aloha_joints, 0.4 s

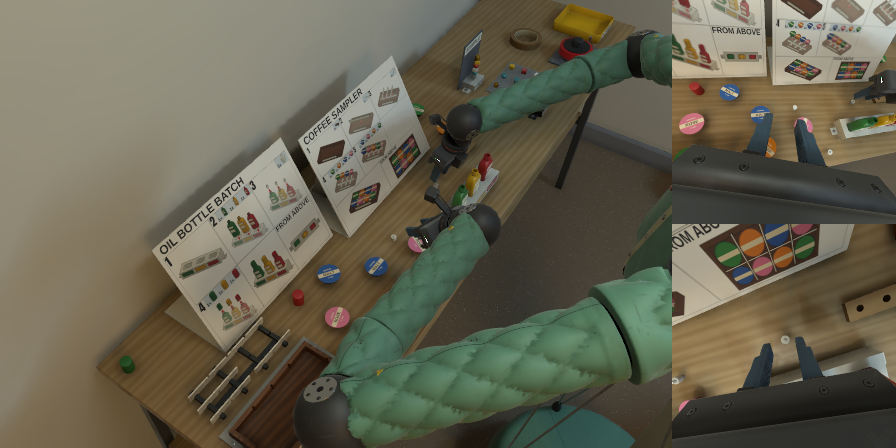R joints 39 56 -64 115 45 -79 -111, 657 -305 64, 22 -5 -97, -24 -97 0, 32. L joints 68 41 -101 135 13 -74 -97, 584 13 204, 66 -29 -69, -40 -91 0, 32. Torso joints 859. Base. Camera 280 895 1270, 33 -57 -75, -87 -50 -1
[1.184, 0.717, -1.769, 2.357, 0.225, -1.295, -1.701, 0.29, 0.672, 0.984, -1.120, 2.007, 0.794, -1.379, -1.930, 0.29, 0.859, 0.000, 0.000, 0.000]

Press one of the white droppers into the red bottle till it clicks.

[1.184, 0.717, -1.769, 2.357, 0.225, -1.295, -1.701, 0.29, 0.651, 0.968, -1.134, 1.966, 0.767, -1.341, -1.938, 0.29, 0.859, 0.000, 0.000, 0.000]
